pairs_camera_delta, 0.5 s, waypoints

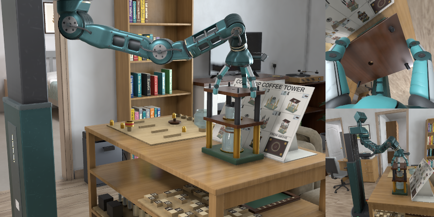R 276 -65 1468, 0 98 18, -47 16 -87, 144, tips 0 -83 152, 65 38 155, -72 41 152. Base. Camera 1273, -1 -98 -18

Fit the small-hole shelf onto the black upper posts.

position x=+0 y=+0 z=+0 rotation rx=-0.6 ry=+0.2 rz=-0.1 grip=+3 thumb thumb_x=+0 thumb_y=-9 thumb_z=-4 index index_x=+10 index_y=+6 index_z=-4 middle middle_x=-9 middle_y=+5 middle_z=-4 | base forward=+0 left=+0 turn_left=+0.0
